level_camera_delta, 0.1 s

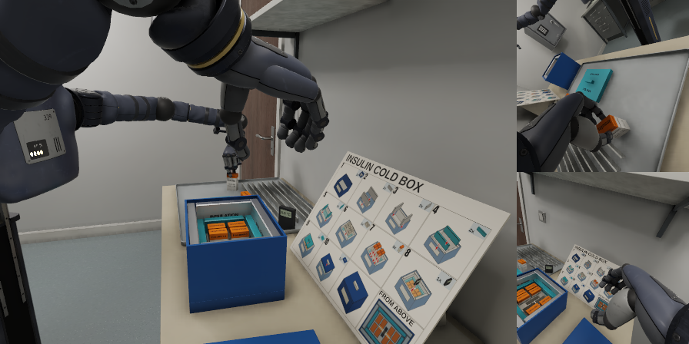R 9 65 363, 2 88 47, 85 -26 46, 44, tips 15 17 124, 21 76 125, 4 76 125, -13 76 121, -27 79 109. L -100 359 1243, 13 99 -4, 31 0 95, 11, tips 15 -29 125, 15 -66 125, 6 -44 74, -10 -40 66, -21 -39 60. Base. Camera 435, 0 27 96, 100 -2 0

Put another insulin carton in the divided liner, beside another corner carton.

R500500500500500500499t500500499m500499500r500500500l500500500 L500500500500500500489t501490497i502510497m500500497r500500497l501500497 B500500500
